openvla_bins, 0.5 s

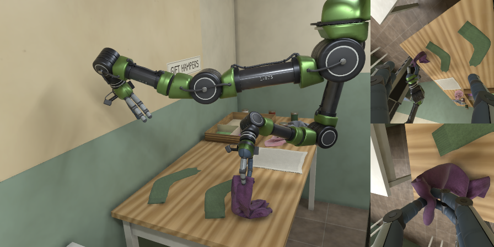R 225 216 1116, -7 100 -4, 41 6 91, 0, tips 0 -12 145, 12 5 147, -12 5 146. L -163 -27 1101, 55 80 24, -35 -4 94, 126, tips 0 75 145, 12 -74 146, -12 -74 146. Base. Camera 1500, -8 -95 -29

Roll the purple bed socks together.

122 169 117 131 114 121 0 128 128 128 128 128 128 128 128 128 128 128 128 128 128 128 255 128 128 128 128 128 128 128 128 128 128 128 128
